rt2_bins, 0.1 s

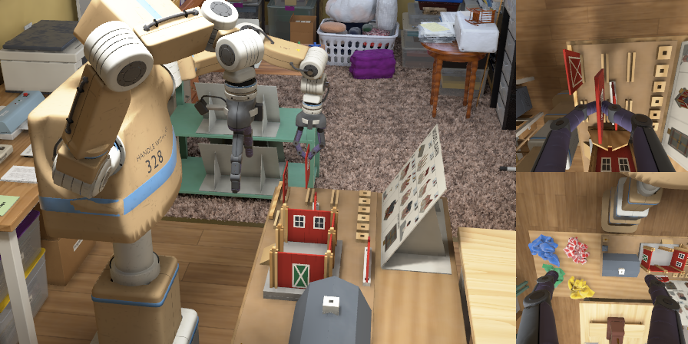R 335 -233 535, 0 0 -100, 0 100 0, 126, tips 0 -74 146, 0 74 147. L 393 543 188, -5 0 -100, 100 1 -5, 0, tips 0 5 145, 0 -10 146. Base. Camera 574 -1473 1181, -15 87 -46, 99 16 -1

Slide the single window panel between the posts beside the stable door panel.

0 128 128 128 128 128 128 0 128 128 128 128 128 128 126 110 134 128 128 128 255 128 128 128 128 128 128 128 128 128
